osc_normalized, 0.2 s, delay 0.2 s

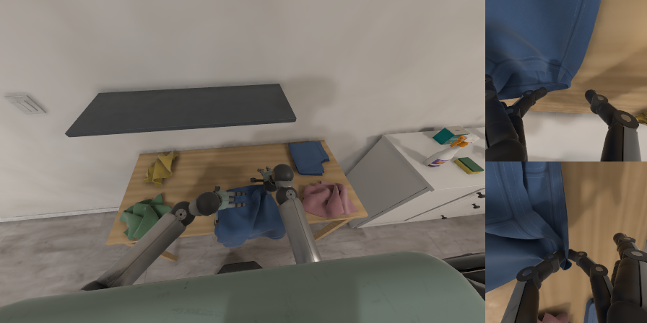R 512 -161 67, 36 10 -93, 93 -1 36, 0, tips 0 -10 146, 23 78 145, 0 6 148, -23 87 142. L 462 49 76, 48 -14 -86, 19 98 -5, 59, tips 0 39 145, 23 -103 129, 0 -37 146, -23 -99 133. Base. Head -6 52. Camera 128 -7 768, 61 -6 -79, -10 -99 0

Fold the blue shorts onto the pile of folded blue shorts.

[0.000, 0.000, 0.000, 0.000, 0.000, 0.000, 1.00, 0.000, 0.000, 0.000, 0.000, 0.000, 0.000, 0.000, 0.000, 0.000, 0.000, 0.000, 0.000, -0.001, -0.027, -0.056, 0.026, 0.081, 0.024, 0.05, 0.000, 0.000, 0.000, 0.000, 0.000, 0.000, 0.000, 0.000, 0.000, 0.000, 0.000, 0.000, 0.000, 0.000, 0.000, 0.000, 0.000]
